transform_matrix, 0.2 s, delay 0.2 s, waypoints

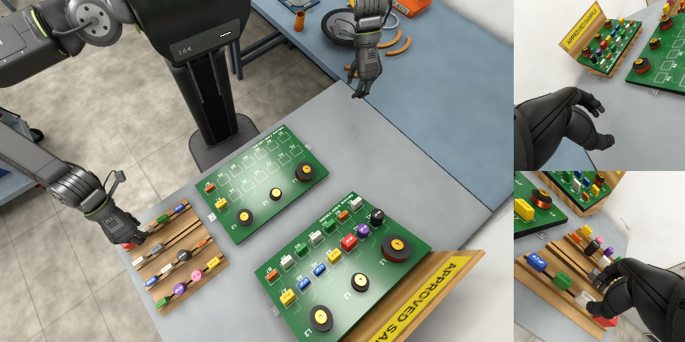R 432 -393 55, 0 0 -100, 99 15 0, 25, tips 13 20 104, 20 58 106, 5 58 105, -9 34 55, -18 33 50. L 382 326 153, 0 0 -100, -97 25 0, 39, tips 12 -14 105, 20 -65 106, 5 -65 105, -8 -33 56, -18 -32 50. Base. Camera 658 -136 702, -32 15 -94, 48 88 -2
right matrix: -0.152 0.988 -0.004 0.432 0.988 0.152 -0.001 -0.393 0.000 -0.004 -1.000 0.055; gripper: 0.025; thumb: 0.013 0.020 0.104; index: 0.020 0.058 0.106; middle: 0.005 0.058 0.105; ring: -0.009 0.034 0.055; little: -0.018 0.033 0.050
left matrix: -0.252 -0.968 -0.003 0.382 -0.968 0.252 -0.004 0.326 0.005 0.002 -1.000 0.153; gripper: 0.039; thumb: 0.012 -0.014 0.105; index: 0.020 -0.065 0.106; middle: 0.005 -0.065 0.105; ring: -0.008 -0.033 0.056; little: -0.018 -0.032 0.050
base: 0.000 0.000 0.000

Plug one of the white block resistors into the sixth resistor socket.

right matrix: -0.144 0.990 0.002 0.431 0.990 0.144 -0.001 -0.392 -0.001 0.001 -1.000 0.029; thumb: 0.013 0.022 0.104; index: 0.020 0.057 0.106; middle: 0.005 0.056 0.105; little: -0.018 0.033 0.049
left matrix: -0.265 -0.964 -0.002 0.382 -0.964 0.265 -0.004 0.326 0.004 0.001 -1.000 0.153; thumb: 0.013 -0.013 0.105; middle: 0.005 -0.066 0.105
